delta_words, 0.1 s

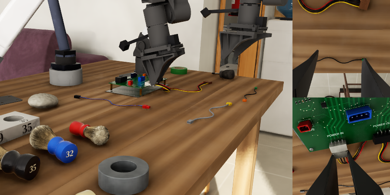R 29 201 930, 24 96 -12, 50 -2 87, 21. L 251 129 1003, -2 100 1, 66 1 75, 75. Camera 239, 1 26 97, 100 -3 0

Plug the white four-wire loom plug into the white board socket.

R left 3 away 2 tipaway 0 close 10 L right 0
